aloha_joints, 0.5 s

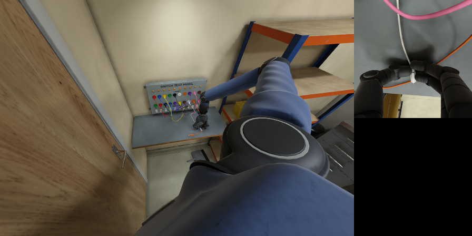R joints 78 81 -122 94 -50 -2 -137, 469 -728 5, -6 4 -100, -53 -85 0, 0, tips 0 -13 157, 15 3 158, -15 15 160. Torso joints 919. Base. Head -44 46. Camera 112 -67 915, 49 -48 -73, -70 -72 0
[1.362, 1.415, -2.122, 1.633, -0.867, -0.029, -2.383, 0.00, 0.000, -0.013, 0.157, 0.015, 0.003, 0.158, -0.015, 0.015, 0.160, 0.919, 0.000, 0.000, 0.000, -0.772, 0.809]

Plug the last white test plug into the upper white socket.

[1.452, 1.534, -1.997, 1.758, -1.071, -0.047, -2.054, 0.00, 0.000, 0.002, 0.147, 0.015, -0.009, 0.152, -0.015, -0.003, 0.151, 0.919, 0.000, 0.000, 0.000, -0.772, 0.808]
